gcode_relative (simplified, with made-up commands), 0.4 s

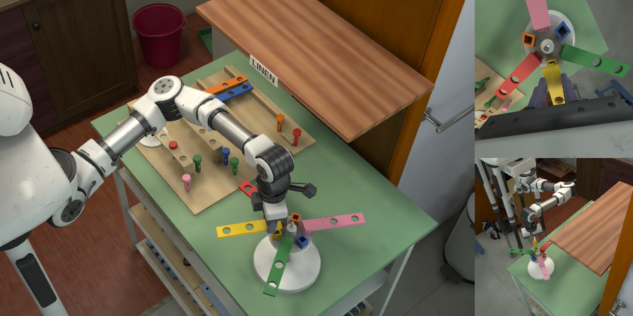R 627 -307 213, 0 0 -100, -44 -90 0, 28. Camera 84 -879 1411, 39 50 -77, 80 -61 1

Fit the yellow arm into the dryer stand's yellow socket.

G91 G1 X0.2 Y-0.7 Z-2.4 A0.0 B0.0 C-0.2 S0.2
